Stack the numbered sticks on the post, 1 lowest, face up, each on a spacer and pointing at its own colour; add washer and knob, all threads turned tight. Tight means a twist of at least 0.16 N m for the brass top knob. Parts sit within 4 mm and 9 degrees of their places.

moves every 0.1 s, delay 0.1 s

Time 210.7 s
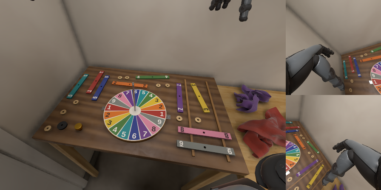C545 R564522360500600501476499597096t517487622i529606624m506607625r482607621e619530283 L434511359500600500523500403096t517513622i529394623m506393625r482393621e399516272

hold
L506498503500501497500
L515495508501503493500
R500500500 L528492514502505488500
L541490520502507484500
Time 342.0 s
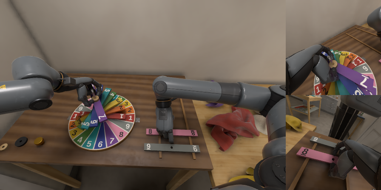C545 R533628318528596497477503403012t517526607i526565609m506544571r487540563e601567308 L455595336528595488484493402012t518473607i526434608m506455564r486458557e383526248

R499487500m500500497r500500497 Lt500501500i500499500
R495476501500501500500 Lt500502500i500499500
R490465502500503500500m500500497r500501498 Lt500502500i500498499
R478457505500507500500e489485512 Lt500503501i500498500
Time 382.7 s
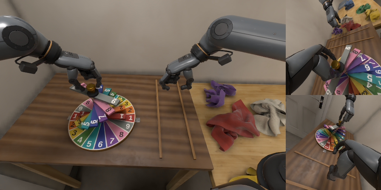C545 R533582340501599486401503512024t517519607i526574609m506544575r487541566e620531283 L455576336500600500414500449021t517479623i526427625m506456572r487460564e385522251

L501499499r500500502
R500500500 L501500500
hold
hold
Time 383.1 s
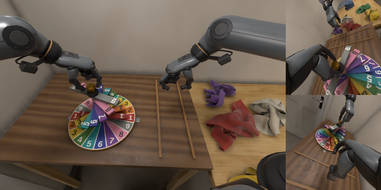C545 R533582340501599487401503512024t517519607i526574609m506544575r487541566e619531283 L456575336500600500414500449021t517480623i526427625m506456575r487460566e385522252

hold
L496500499
L492500497
L492500490
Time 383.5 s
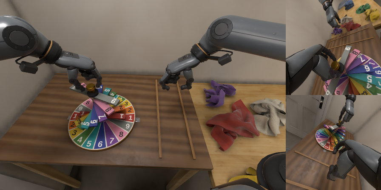C545 R533582340501599487401503512024t517519607i526574609m506544575r487541566e619531283 L455575336500600500414500449021t517480623i526427625m506456575r487460566e385522251

L493501483
L487501483i500506500
L481501489i499508499
L478501501i499511499
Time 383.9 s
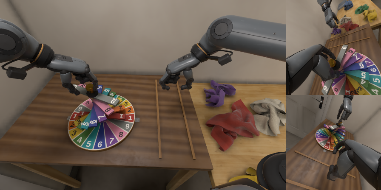C545 R533582340501599487401503512024t517519607i526574609m506544575r487541566e619531283 L452575331500600501414500450025t517480623i527420625m506456575r487460566e382522245

L478501513i499513499
L485502524i499510499e504497512
L498503526e506497519
L512501518i500498500
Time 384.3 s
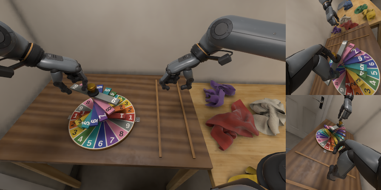C545 R533582340501599487401503512024t517519607i526574609m506544575r487541566e620531284 L445575334501600501413501450018t517480623i525435624m506456575r487460566e383523245

L519501510i501495501
L516500509i501492501
R501499498 L512500509i501489502
L514500497i501491501
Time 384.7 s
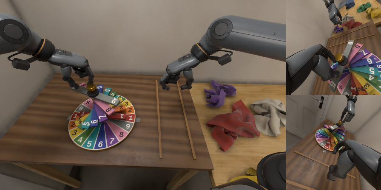C545 R533582340501599487401503512024t517519607i526574609m506544575r487541566e620531283 L450576341500600500414500449017t517480623i525435624m506456575r487460566e385522252

R500500500 L516500484i500496501
L511500485i500499500
L504499493i500501500
hold
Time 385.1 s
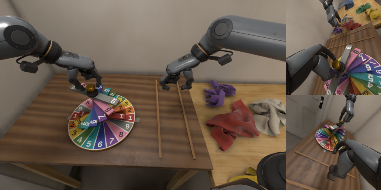C545 R533582340501599487401503512024t517519607i526574609m506544575r487541566e619531283 L455576337500600500414500449022t517480623i526427625m506456575r487460566e385522252

hold
hold
R500500500
L499500500
